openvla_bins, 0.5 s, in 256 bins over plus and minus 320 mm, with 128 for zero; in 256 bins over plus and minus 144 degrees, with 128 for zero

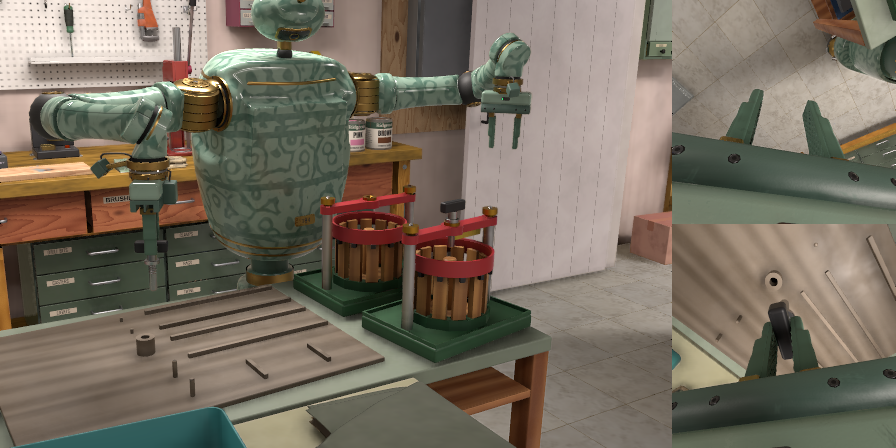R -317 38 1258, -2 97 26, -9 -26 96, 15. L 398 -192 1740, -1 96 27, -96 -9 28, 43. Base. Camera 570, 1 -96 -26

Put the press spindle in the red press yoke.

159 98 162 129 84 116 0 128 128 128 128 128 128 100 128 128 128
